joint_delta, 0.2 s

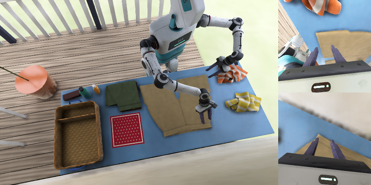R joints 95 17 -106 66 -113 58 63, 720 -117 108, 60 -3 -80, -5 -100 0, 53. L joints 85 55 -87 102 113 -78 -69, 419 170 106, -18 -44 -88, 93 -37 0, 57. Torso joints 329. Base. Camera 673 -656 1296, -33 17 -93, 52 85 -3

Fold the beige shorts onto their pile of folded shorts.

R487459498444500480486500 L494500498500495506498500 B500500500
